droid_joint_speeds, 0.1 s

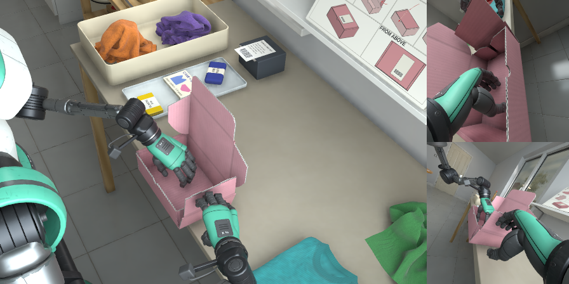R joints 9 39 4 102 113 -75 -66, 439 -191 874, 7 65 -76, 29 71 64, 63, tips 15 7 124, 21 85 126, 4 86 125, -13 87 122, -27 89 109. L joints 40 33 -49 113 41 -68 -9, 468 22 799, 17 9 -98, -46 89 0, 44, tips 15 -18 124, 21 -77 126, 4 -77 125, -13 -77 122, -28 -79 109. Torso joints 219. Base. Camera 80 -850 1871, 36 61 -70, 87 -50 1

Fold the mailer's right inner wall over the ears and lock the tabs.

[0.71, -0.02, -0.49, -0.33, -0.11, -0.44, -0.26, 0.33, 0.000, 0.000, 0.000, 0.000, 0.000, 0.000, 0.000, 0.000, 0.000, 0.000, 0.000, 0.000, 0.000, 0.000, 0.000, 0.00, 0.00, 0.00, 0.00, 0.00, 0.00, 0.00, 0.57, 0.000, 0.000, 0.000, 0.000, 0.000, 0.000, 0.000, 0.000, 0.000, 0.000, 0.000, 0.000, 0.000, 0.000, 0.000, 0.000, 0.000, 0.000, 0.00]
